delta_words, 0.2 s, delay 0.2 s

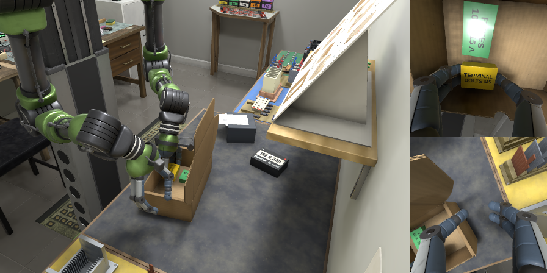R -101 559 523, 31 91 -26, -65 0 -76, 36, tips 0 -27 145, 12 26 147, -12 26 146. L -96 651 750, 2 100 7, -25 7 -96, 55, tips 0 36 145, 12 -36 147, -12 -36 147. Base. Camera 691, 1 57 82, 100 -3 0

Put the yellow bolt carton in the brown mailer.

R right 0 close 1t500500500i500500500m500500500 L down 15 tipaway 0 close 15t500493499i500506499m500505499 B500500500
